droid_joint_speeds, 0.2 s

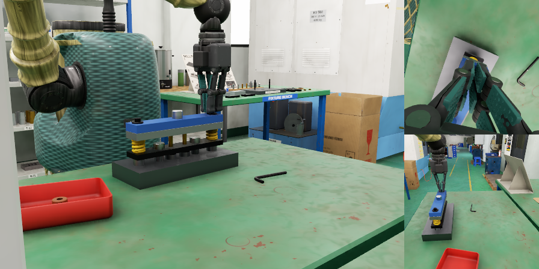R joints 145 19 53 115 -44 -64 146, 575 32 999, 0 0 -100, 98 18 0, 5. Torso joints 475. Base. Camera 1378 -571 1125, -80 57 -19, 58 81 0

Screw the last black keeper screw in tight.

[0.00, 0.00, 0.00, 0.00, 0.00, -0.01, 0.07, 1.00, 0.000, 0.000, 0.000, 0.00]
